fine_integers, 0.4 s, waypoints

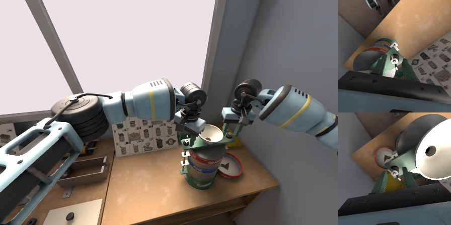R 495 -273 312, 1 0 -100, 8 100 0, 42. L 451 -72 311, -1 1 -100, 68 74 0, 42. Base. Camera 104 1 696, 82 1 -57, 1 -100 0
49483,-27322,31204,1292,31286,-1,4233,45085,-7154,31115,-11384,-29166,-26,4231,0,0,0

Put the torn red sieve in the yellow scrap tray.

49345,-28119,34761,1846,31123,6,3330,45133,-6267,34983,-10660,-29509,-56,4231,-9,13,0
